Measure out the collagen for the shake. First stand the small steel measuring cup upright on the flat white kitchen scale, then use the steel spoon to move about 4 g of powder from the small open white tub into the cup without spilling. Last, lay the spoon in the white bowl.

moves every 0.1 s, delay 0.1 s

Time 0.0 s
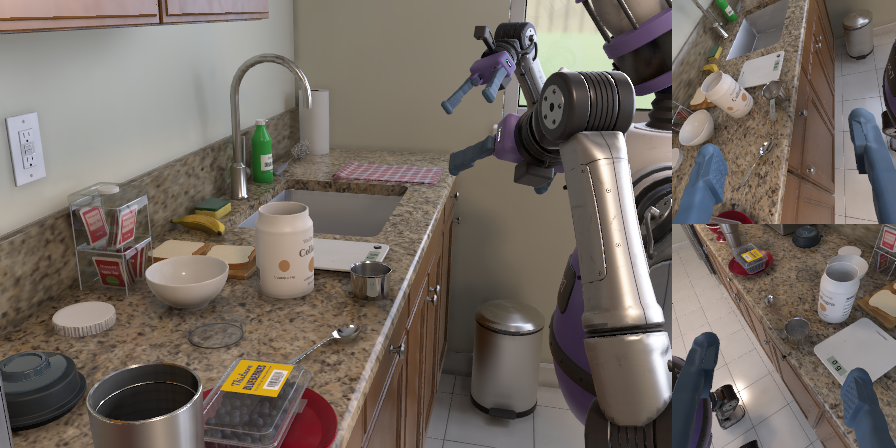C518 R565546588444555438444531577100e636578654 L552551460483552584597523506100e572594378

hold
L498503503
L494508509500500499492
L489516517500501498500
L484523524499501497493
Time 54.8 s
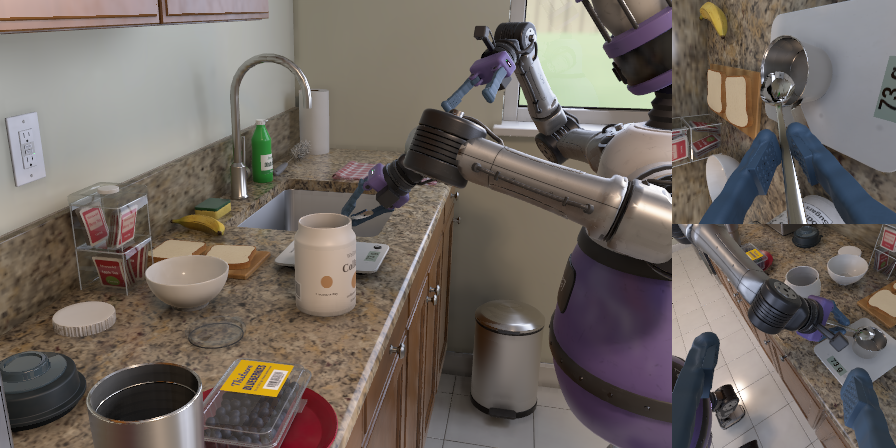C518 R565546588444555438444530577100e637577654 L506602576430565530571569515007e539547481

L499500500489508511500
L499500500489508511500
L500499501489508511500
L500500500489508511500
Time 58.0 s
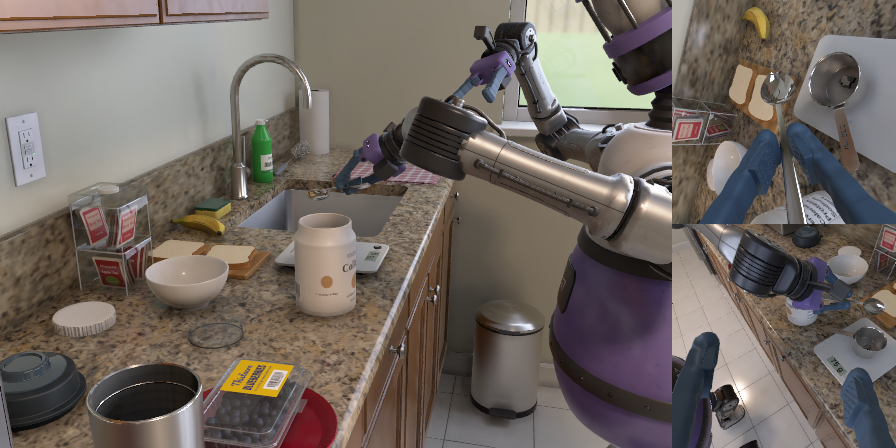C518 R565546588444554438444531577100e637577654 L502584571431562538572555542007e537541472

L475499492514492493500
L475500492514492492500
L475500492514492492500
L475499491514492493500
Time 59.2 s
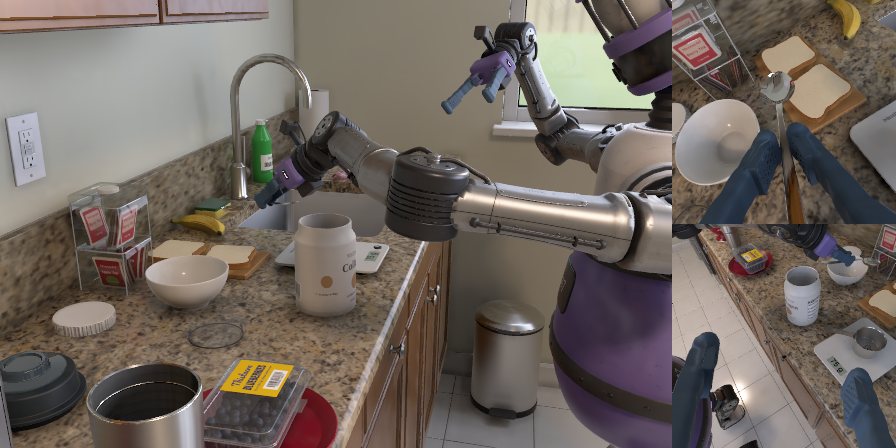C518 R565546588444554438444530577100e637578654 L465586549435563543554500584007e529556452

L472507463497494496500
L473508465497495496500
L475507468497495496500
L482505476498496497500
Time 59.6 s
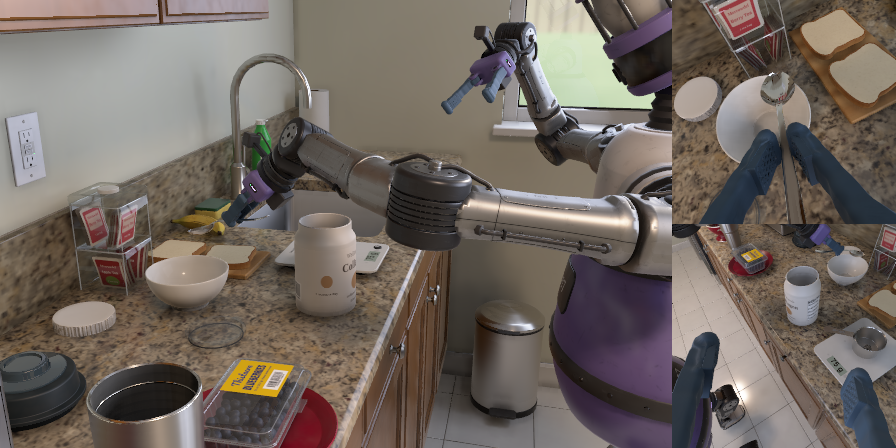C518 R565546588444554438444531577100e636578654 L452590533436569535547500588007e529557446

L488503484499497499500
L494502492
L498501497
L500500500
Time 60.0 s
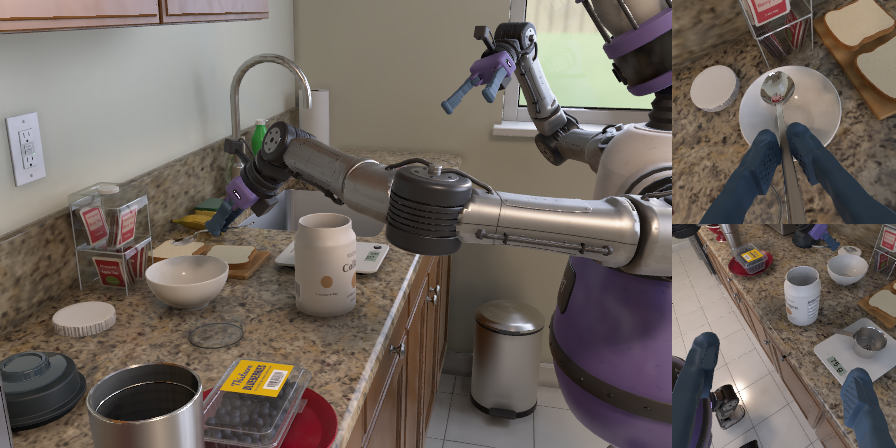C518 R565546588444555438444530577100e636578654 L448591527436570531544500590007e529558444

hold
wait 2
L499507501499500498500
L497514502498500496500
L495522502497500494500
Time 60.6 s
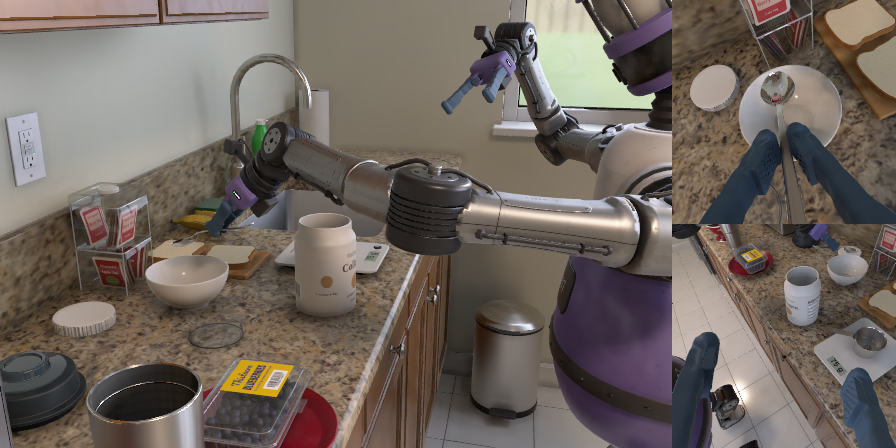C518 R565546588444554438444530577100e636578654 L448592527437571531544500590007e529558445

L495526503497500493500
L495528503497500493500
L494527503497500494500
L495524503497500495500
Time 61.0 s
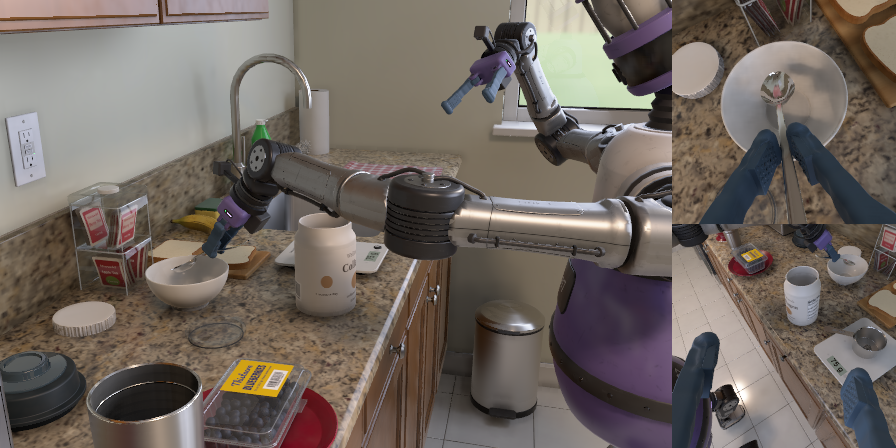C518 R565546588444555438444530577100e636578654 L445603528445579527544500590007e529563453

L496518503498500497500
L497513502499500498500
L498509501499500499500
L499505500
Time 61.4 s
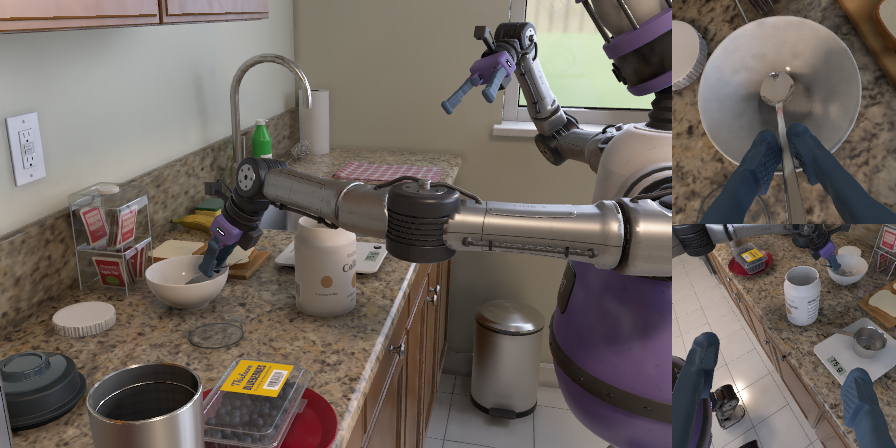C518 R565546588444555438444530577100e636578654 L443612529450583525544500590007e530567461

L499503500500500499521
hold
hold
hold
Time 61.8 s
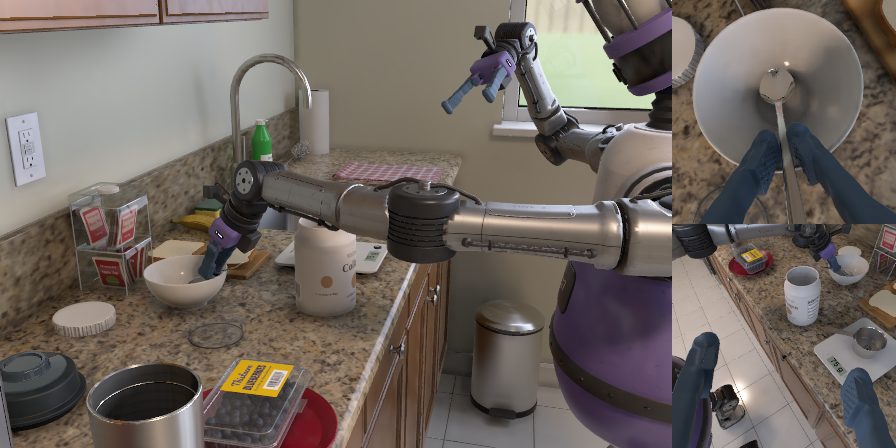C518 R565546588444554438444530577100e636578654 L443613529451584525544500590009e530568462

hold
hold
hold
hold
L501490499
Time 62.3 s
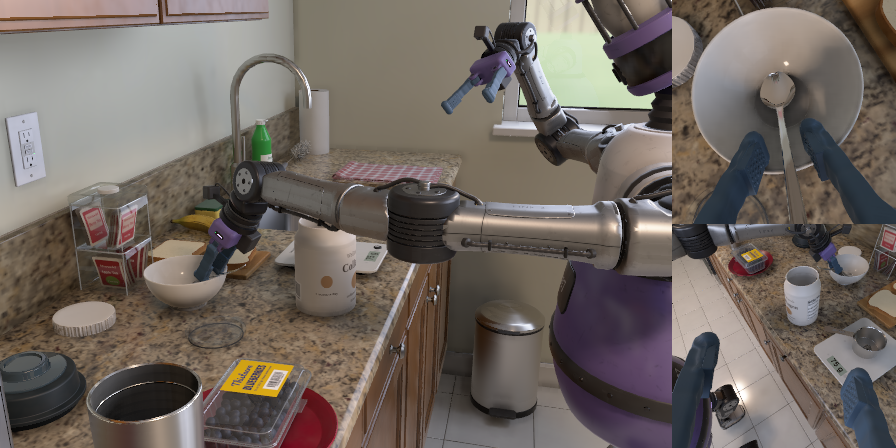C518 R565546588444554438444531577100e636578654 L443613529451584525545500590028e530568462

L504479498500500501503
L509467497
L514459495501500501515
L524458495502502504500
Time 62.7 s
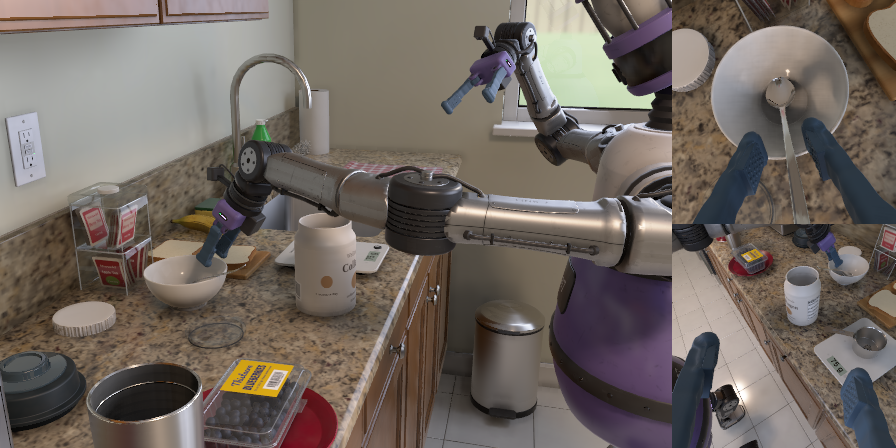C518 R565546588444554438444531577100e636578654 L446602528450583525544500590036e529563459

L535463495504504506515
L542468495505505507500
L544471495505505508516
L546476497505505507500e507487463
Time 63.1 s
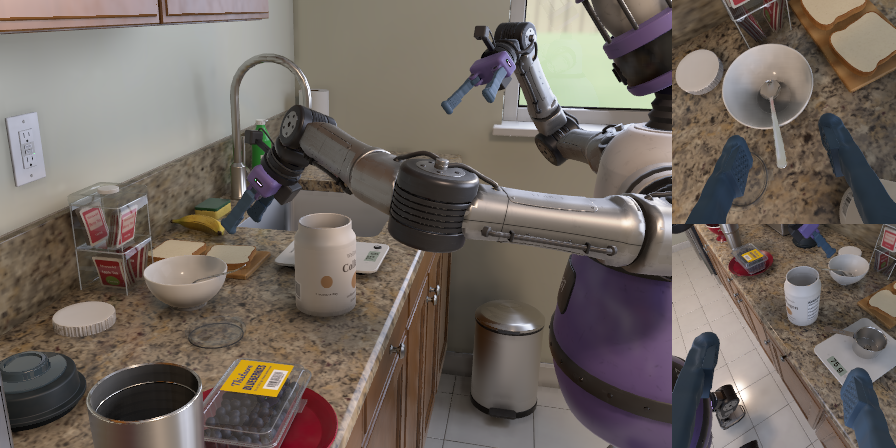C518 R565546588444554438444531577100e636578654 L462586526443575533550500587062e530555440

L548481499505505507530
L551489500505505507500
L552495501504504506500
L550500503504504506500
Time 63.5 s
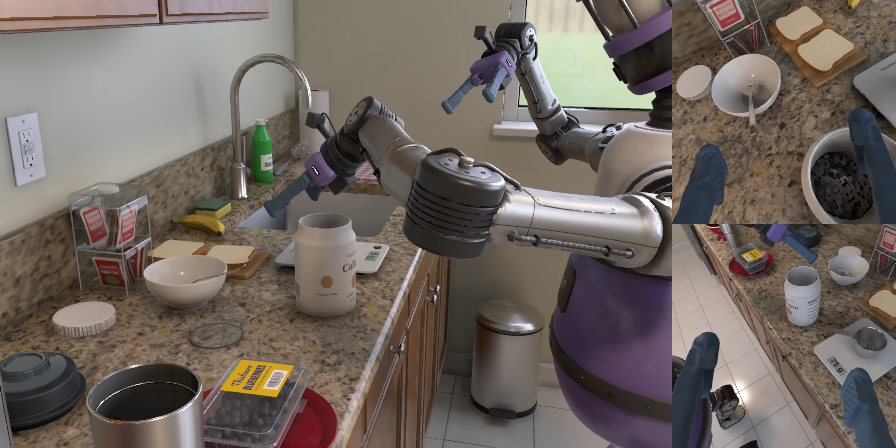C518 R565546588444554438444531577100e637577654 L484579526437565542556500583100e533551425

L546502503504504505500e504499490
L535503502503503504500
L523502502
L512502502500501501500
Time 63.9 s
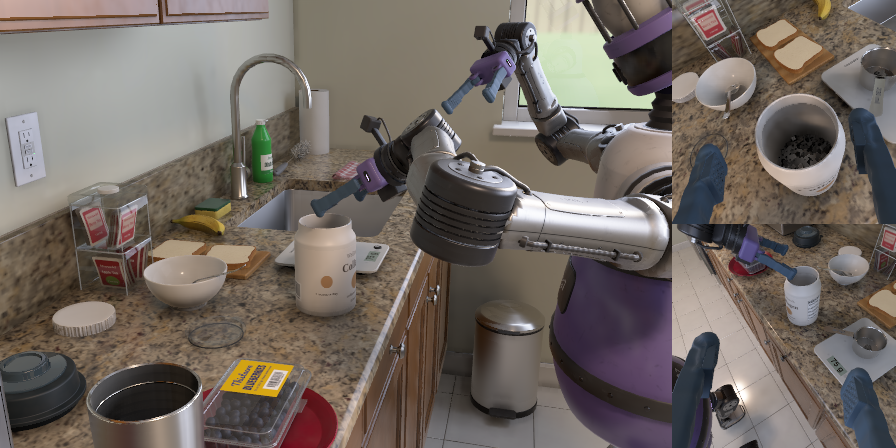C518 R565546588444554438444530577100e636578654 L502579527434558549560500580100e535551420

hold
hold
hold
L495507503
L490513507
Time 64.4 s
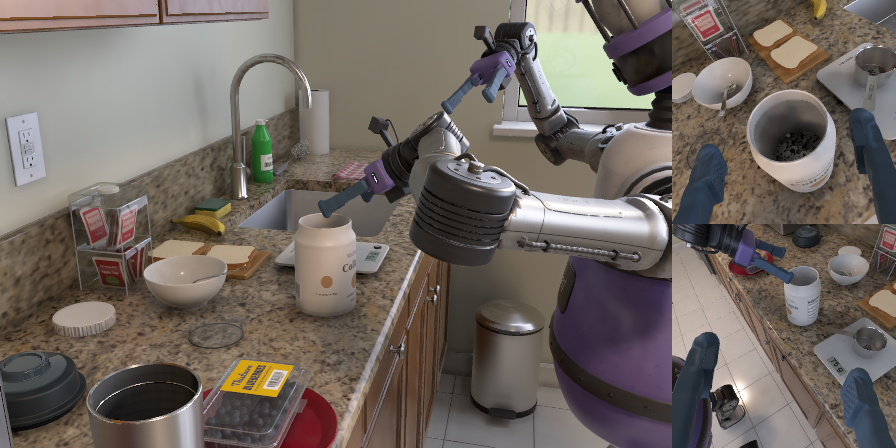C518 R565546588444554438444531577100e636578654 L503579527434557549560501580100e535551420

L487518509
L487520510
L489517509
L491513507
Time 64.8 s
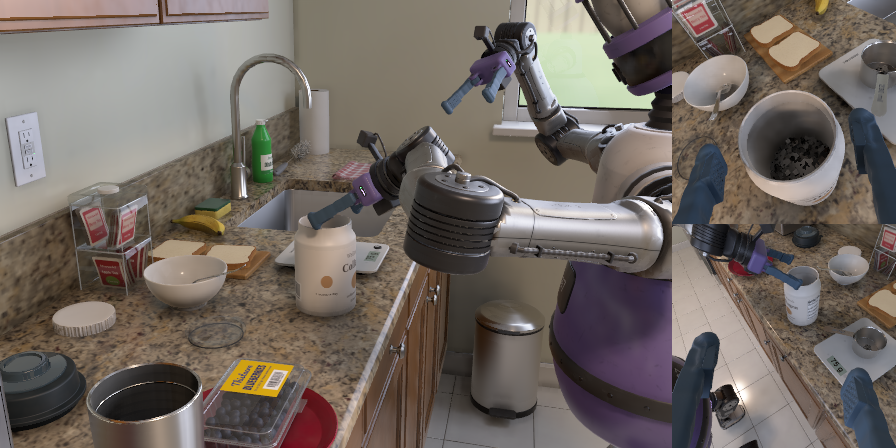C518 R565546588444555438444530577100e636578654 L498588531434557549560501580100e532557425

L492512506
L493510505
L496506503
hold
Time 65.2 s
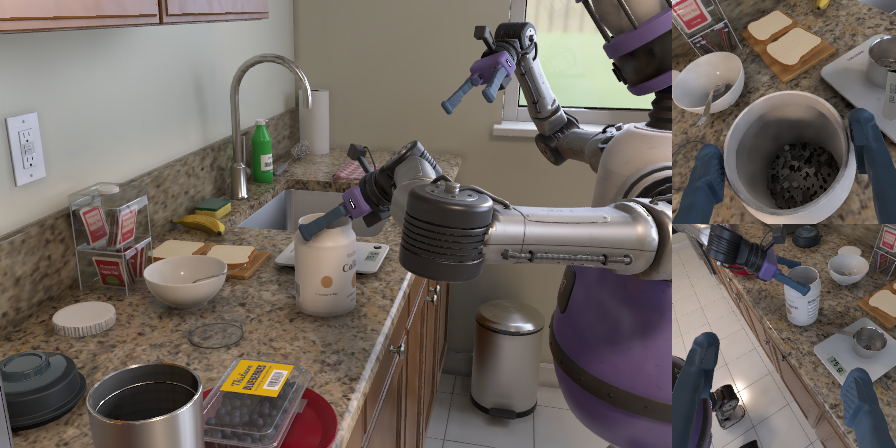C518 R565546588444555438444530577100e636578654 L495592534434557549560501580100e531559426

hold
L501500500500500500460
L500500500500500500460
L500500500500500500460
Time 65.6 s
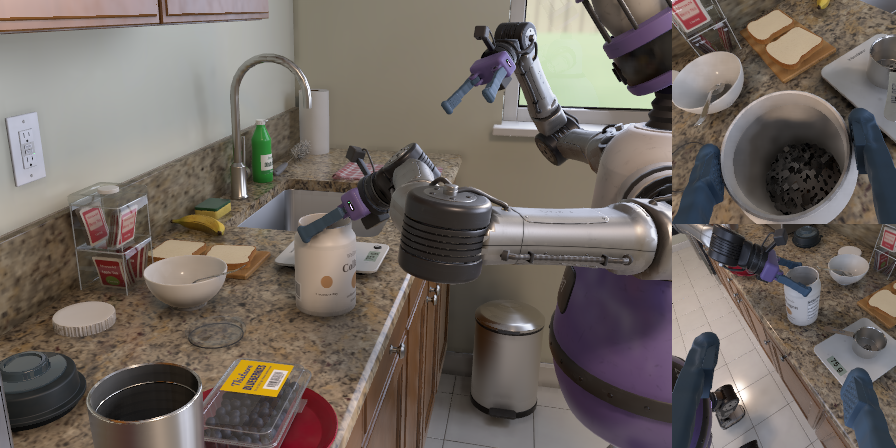C518 R565546588444554438444530577100e637578654 L494593534434557549560501580099e531559427

L500500500500500500490
L500499500500500500490
L500496500500500500490e501493500
L500493500500500500490e501492500
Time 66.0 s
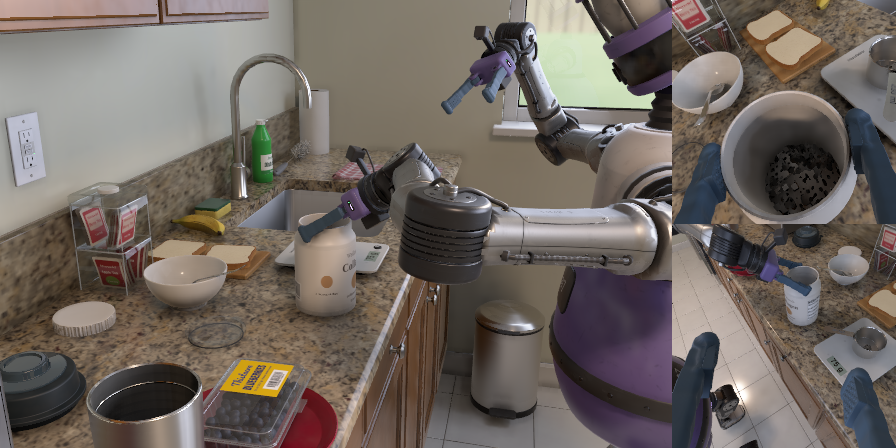C518 R565546588444555438444530577100e637578654 L494593534435557549560500580095e531560426

L500491500
L500492500
L500495500
L500497500
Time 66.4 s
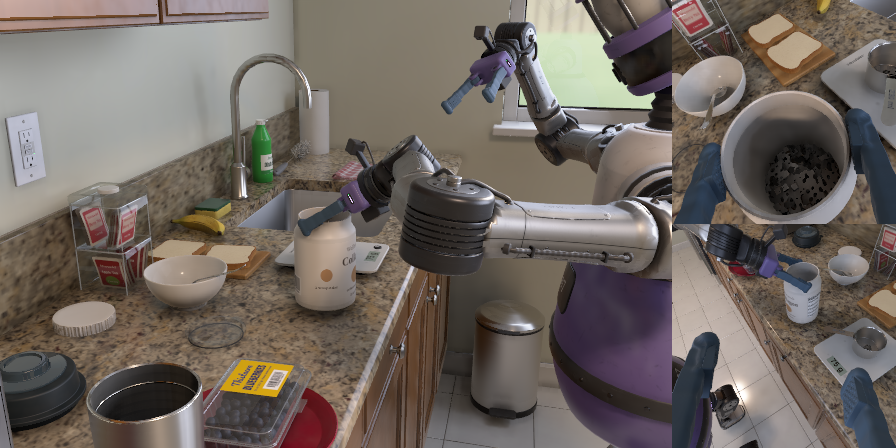C518 R565546588444554438444531577100e636578654 L494590534435557549560500580095e532557426

hold
hold
L496500504
L491500509
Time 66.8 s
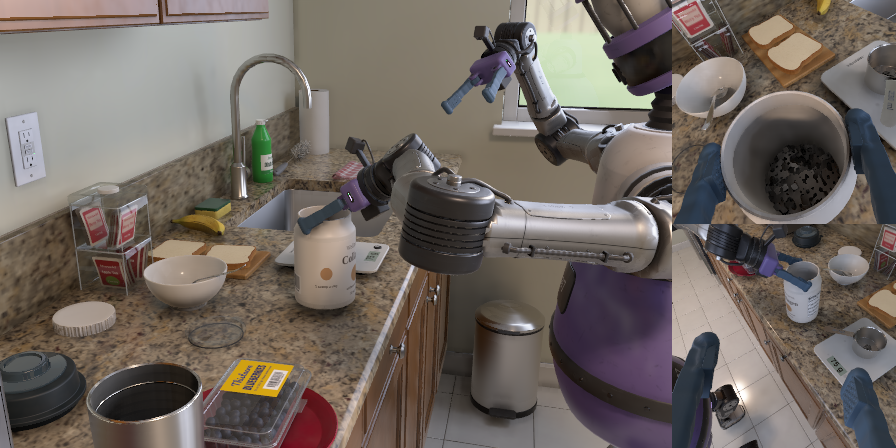C518 R565546588444555438444530577100e636578654 L494589534434557549560500580095e532557426

L486500514
L482499518
L478499521
L477499523
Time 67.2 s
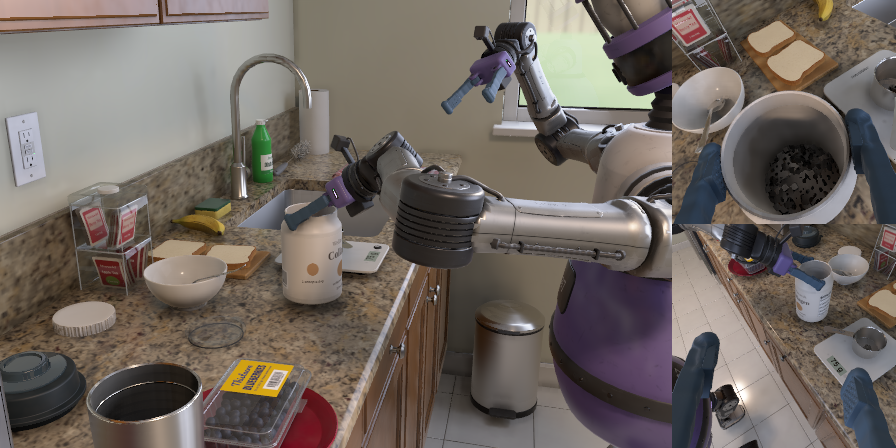C518 R565546588444555438445530577100e636578654 L487589541435558549560500580095e530557433

L477499523e498498524
L479499521
L483501516
L488505511
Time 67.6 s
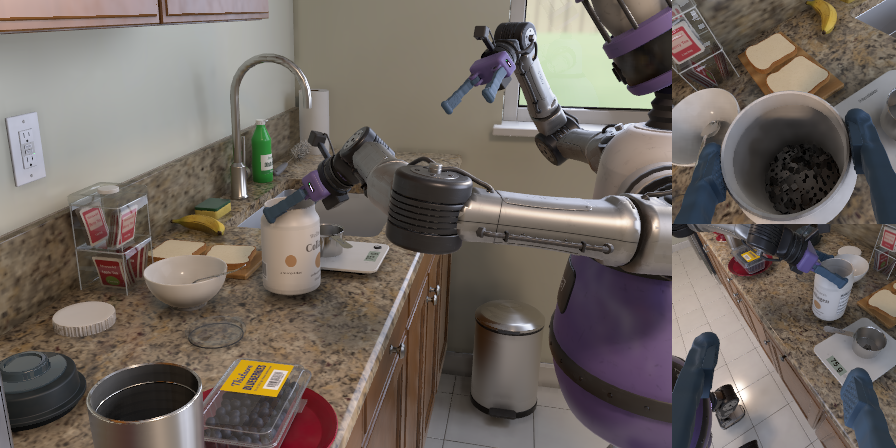C518 R565546588444555438444530577100e637577654 L476590551435558549560500580095e529558446

L494507505
L499508501
hold
L500501500500500500510
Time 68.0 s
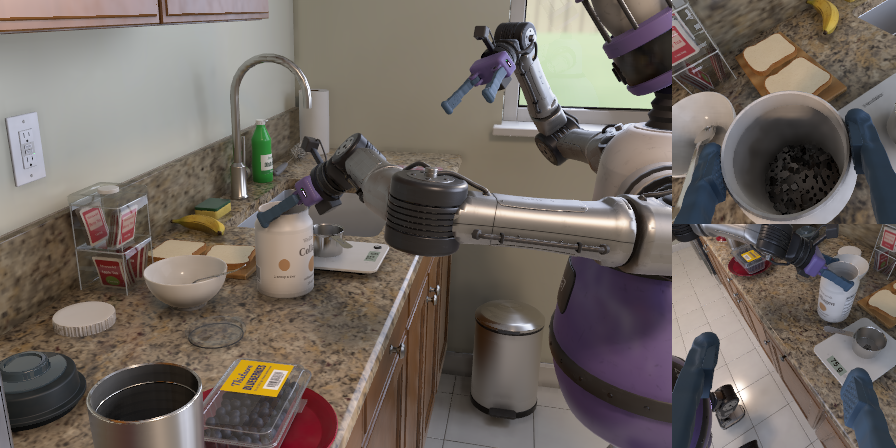C518 R565546588444555438444530577100e637578654 L474593553435557549560500580095e529560447

hold
hold
hold
hold
hold
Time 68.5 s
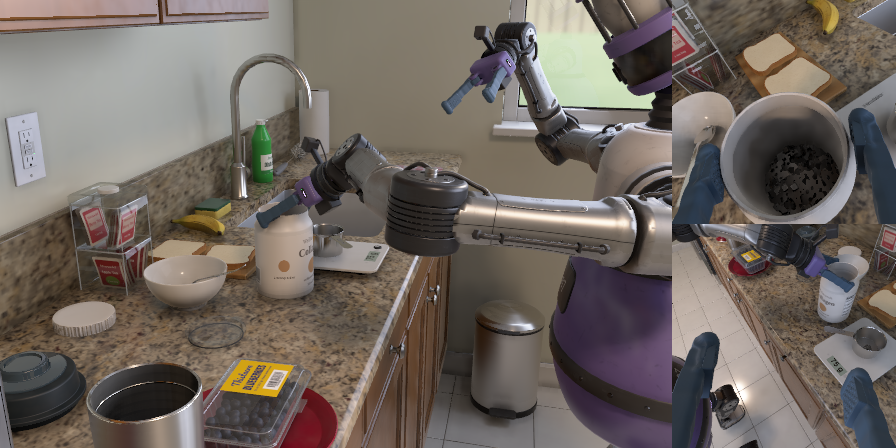C518 R565546588444554438444530577100e637578654 L474593553435557549560500580100e529560448

L505494496
L510486492
L515477488
L520472485
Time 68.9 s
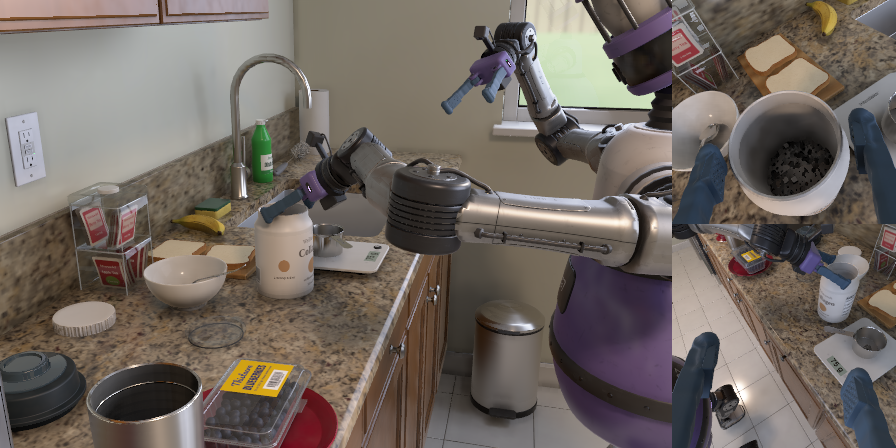C518 R565546588444554438444531577100e637578654 L478588550434557549560500580100e529558445

L526472481
L530475477e506481476
L534477474
L536480473
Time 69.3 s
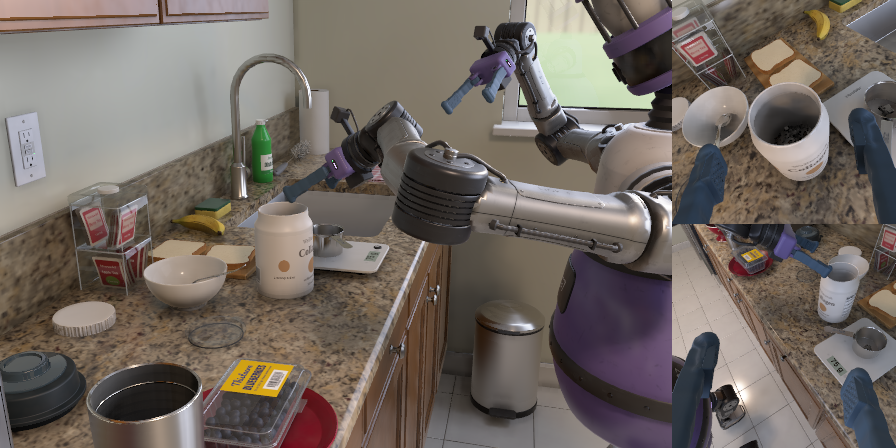C518 R565546588444554438444531577100e637578654 L490576541434557549560500580100e531551436

L535482474
L532484476
L524488482
L516492488
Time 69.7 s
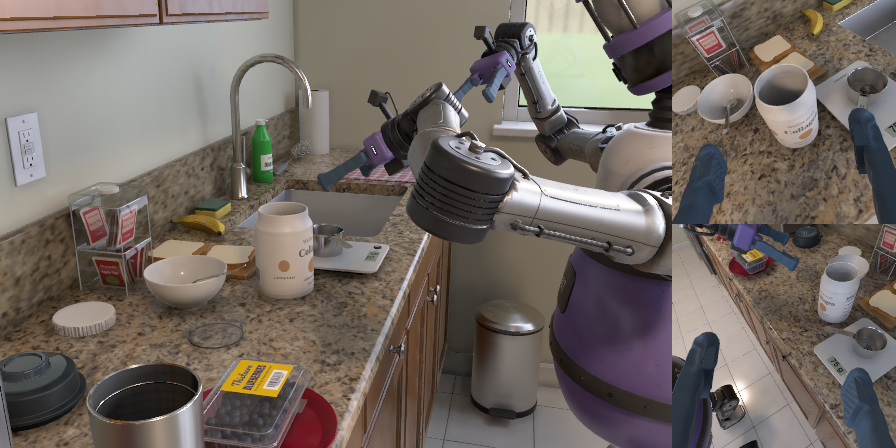C518 R565546588444554438444531577100e637578654 L505568530434557550560500580100e534546424

L508497494
hold
hold
hold
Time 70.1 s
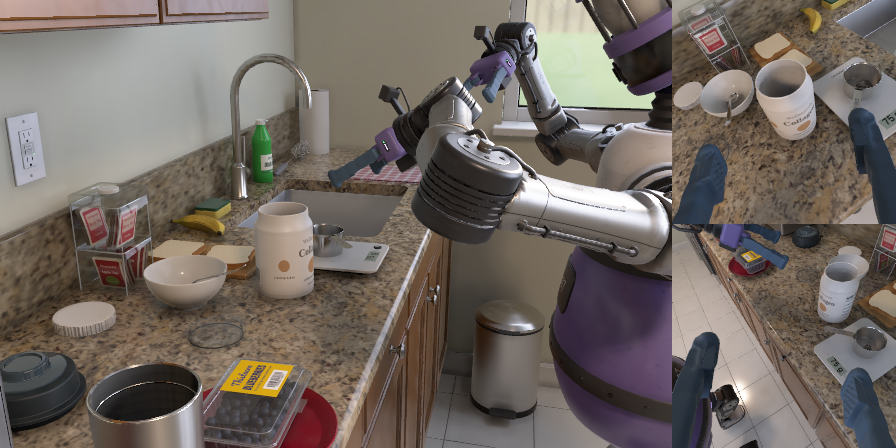C518 R565546588444554438444531577100e637578654 L508567528434557549560500580100e536545422

hold
hold
hold
hold
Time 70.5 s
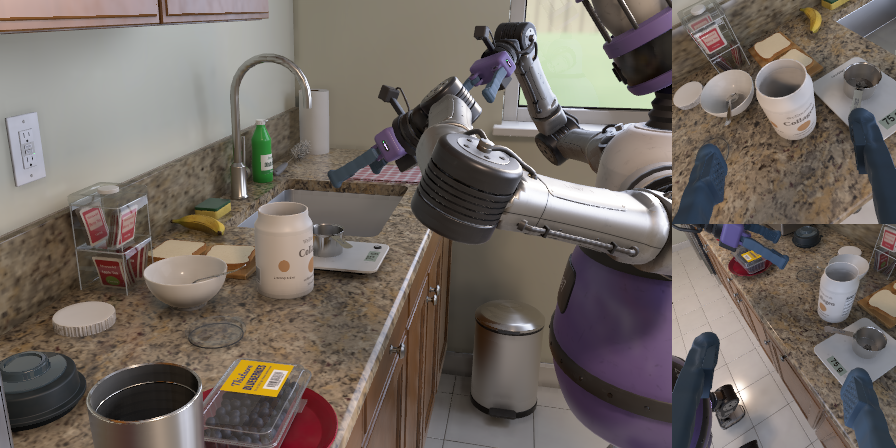C518 R565546588444555438444530577100e637578654 L508567528434557549560500580100e536545422

hold
hold
hold
hold
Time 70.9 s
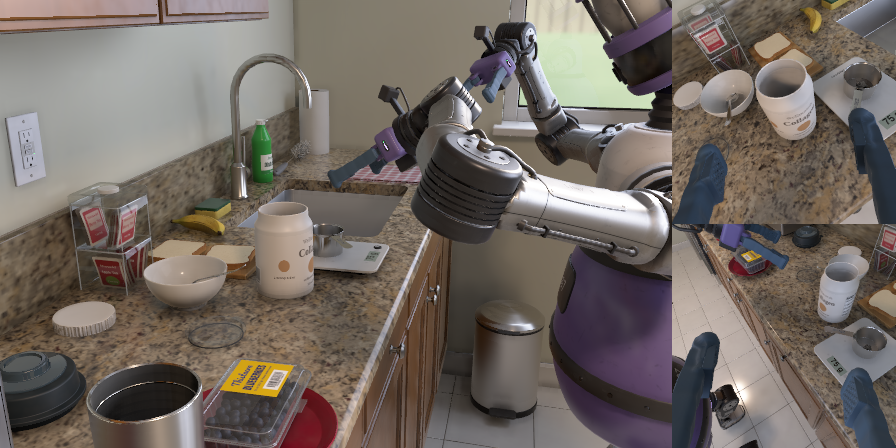C518 R565546588444554438444530577100e637578654 L508567528434557549560500580100e536545422

done
